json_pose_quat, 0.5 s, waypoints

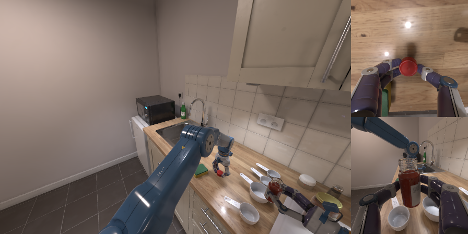R 621 120 184, 9 100 -4, 100 -9 -2, 35, tips 0 -25 145, 12 27 146, -12 27 146. L 661 378 24, 0 0 -100, -11 -99 0, 29, tips 0 23 145, 12 -24 146, -12 -23 146. Camera 132 77 635, 51 77 -38, 83 -56 -2
{"right": {"position": [0.621, 0.120, 0.184], "rotation": [0.475, -0.536, -0.480, -0.506], "gripper": 0.035, "thumb": [0.000, -0.025, 0.145], "index": [0.012, 0.027, 0.146], "middle": [-0.012, 0.027, 0.146]}, "left": {"position": [0.661, 0.378, 0.024], "rotation": [0.001, 0.998, -0.056, 0.002], "gripper": 0.029, "thumb": [0.000, 0.023, 0.145], "index": [0.012, -0.024, 0.146], "middle": [-0.012, -0.023, 0.146]}}

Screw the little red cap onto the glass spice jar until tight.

{"right": {"position": [0.621, 0.120, 0.185], "gripper": 0.020, "thumb": [0.000, -0.001, 0.134], "index": [0.012, 0.004, 0.139], "middle": [-0.012, 0.008, 0.140]}, "left": {"position": [0.655, 0.355, 0.195], "rotation": [0.001, 0.998, -0.056, 0.000], "gripper": 0.015, "thumb": [0.000, -0.002, 0.134], "index": [0.012, -0.003, 0.139], "middle": [-0.012, -0.003, 0.139]}}
